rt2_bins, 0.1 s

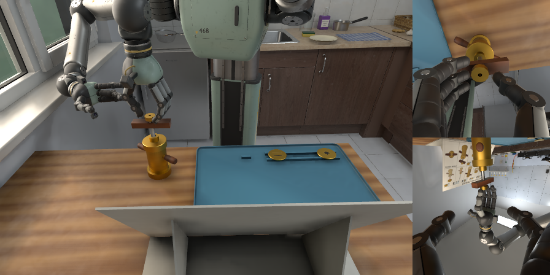R 480 -253 170, 34 94 0, -94 34 0, 80, tips 0 -50 145, 23 102 129, 0 48 147, -23 102 129. L 539 -60 199, -1 -1 -100, 12 -99 1, 35, tips 0 27 145, 23 -25 146, 0 -25 147, -23 -25 147. Base. Camera 1038 292 505, -78 -31 -55, -35 94 -3

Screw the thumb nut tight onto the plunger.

0 128 128 128 128 128 128 94 128 128 128 128 128 128 128 128 128 128 128 128 128 128 128 129 129 170 185 128 128 128 128 128 128 128 128 128 128 128 128 128 128 128
